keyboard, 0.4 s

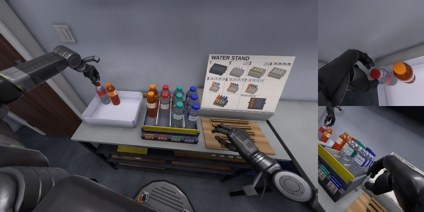R 244 436 227, -29 71 64, -29 -71 64, 16, tips 15 31 124, 24 62 126, 6 62 126, -10 40 66, -21 39 60. L -398 391 570, -1 100 -1, 20 -1 -98, 36, tips 15 -21 124, 23 -72 125, 6 -73 125, -10 -40 66, -22 -39 59. Base. Head 19 45. Camera 587, -1 74 67, 100 2 0

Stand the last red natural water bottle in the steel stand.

L> f16 w1 e18 x3 thumb 0 -2 0 index 0 2 0 middle 0 3 0
